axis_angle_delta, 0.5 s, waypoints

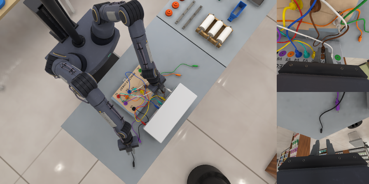R 696 -327 984, 51 -40 -76, 62 78 0, 22. L 607 81 971, 49 0 -87, 0 100 0, 11. Base. Camera 617 -150 2131, -10 11 -99, 78 63 -1

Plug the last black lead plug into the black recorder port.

right position: 6.6 -6.0 -5.1; rotation: -0.30 -0.36 -0.89 9.2
left position: 0.0 0.0 0.1; rotation: 0.43 0.41 0.81 0.7; gripper: 0.0
base: 0.0 0.0 0.0
